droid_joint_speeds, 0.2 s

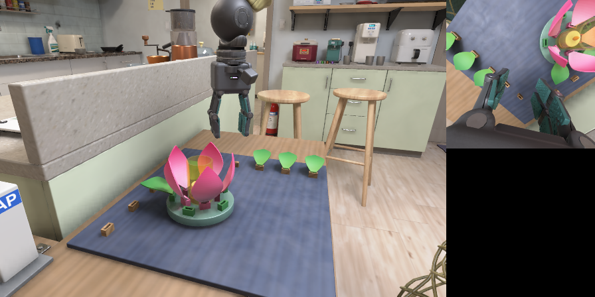R joints 143 10 22 107 -31 -45 105, 715 -107 141, 1 0 -100, 94 35 0, 55. Torso joints 473. Base. Camera 652 509 331, 12 -92 -37, -99 -13 1

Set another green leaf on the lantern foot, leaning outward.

[0.29, -0.01, -0.50, 0.57, 0.21, 0.52, 0.91, 0.51, 0.003, 0.000, 0.000, 0.00]
